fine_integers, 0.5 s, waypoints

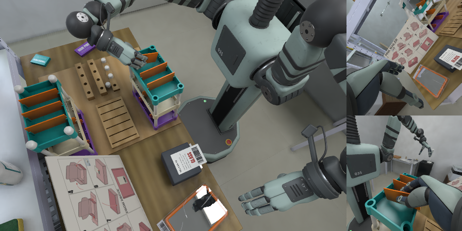R 444 -55 1072, -69 -7 -72, -23 97 12, 0, tips 12 33 105, 17 45 105, 3 45 105, -10 43 102. L 341 447 1118, 0 0 -100, -100 0 0, 81, tips 13 10 103, 18 -89 104, 3 -89 105, -11 -90 102. Base. Camera 575 385 1576, -24 -37 -90, -91 41 8
44371,-5537,107157,3272,-23524,-296,0,1249,3298,10451,1726,4542,10525,335,4470,10468,-1027,4254,10191,34086,44675,111788,22199,-22198,0,8060,1261,1028,10332,1775,-8900,10427,334,-8949,10526,-1055,-9013,10209,0,0,0

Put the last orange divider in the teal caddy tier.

44370,-5540,106940,3259,-23513,-291,0,1199,3922,10252,1775,4111,10344,341,4374,10428,-1011,4143,10146,34092,44667,111786,22204,-22205,-16,8060,1261,1028,10332,1775,-8900,10427,334,-8949,10526,-1055,-9013,10209,0,-2,0
